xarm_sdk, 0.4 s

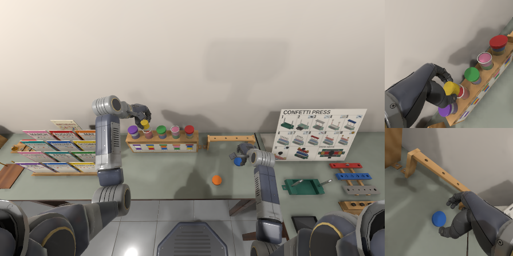R 477 -258 860, 0 0 -100, 100 -7 0, 61, tips 15 9 124, 24 85 125, 6 84 125, -10 40 66, -21 39 59. L 572 230 1031, 0 0 -100, -94 33 0, 31, tips 16 -22 124, 23 -67 125, 6 -68 125, -10 -43 56, -22 -42 51. Base. Head 0 52. Camera 109 0 1588, 61 0 -79, 0 -100 0
right.set_servo_cartesian([477.0, -257.8, 860.2, -179.9, 0.1, 85.9])
right.set_gripper_position(537)
right.move_thumb(15.2, 8.9, 124.5)
right.move_index(24.1, 85.0, 125.3)
right.move_middle(6.0, 84.2, 124.8)
right.move_ring(-10.0, 40.1, 66.0)
right.move_little(-21.4, 39.0, 59.3)
left.set_servo_cartesian([572.4, 230.2, 1030.5, 179.8, 0.0, -109.4])
left.set_gripper_position(272)
left.move_thumb(15.6, -22.0, 124.4)
left.move_index(23.4, -67.4, 125.1)
left.move_middle(5.6, -68.0, 125.4)
left.move_ring(-9.9, -43.1, 55.8)
left.move_little(-21.8, -41.6, 51.1)
base.move(0.0, 0.0, 0.0)
head.move(0.1, 52.0)

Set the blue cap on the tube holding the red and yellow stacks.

right.set_servo_cartesian([477.2, -257.5, 856.5, -179.9, 0.1, 85.9])
right.set_gripper_position(540)
right.move_thumb(15.4, 9.0, 124.4)
right.move_index(24.1, 85.1, 125.3)
right.move_middle(5.9, 83.6, 124.9)
right.move_ring(-10.1, 40.0, 66.0)
right.move_little(-21.1, 39.0, 59.4)
left.set_servo_cartesian([573.1, 229.8, 1025.8, 179.8, 0.1, -109.4])
left.set_gripper_position(142)
left.move_thumb(16.5, -36.4, 121.4)
left.move_index(22.7, -61.9, 124.0)
left.move_middle(5.6, -61.0, 123.4)
left.move_ring(-10.3, -42.7, 55.8)
left.move_little(-21.2, -40.8, 51.8)
head.move(0.0, 51.9)
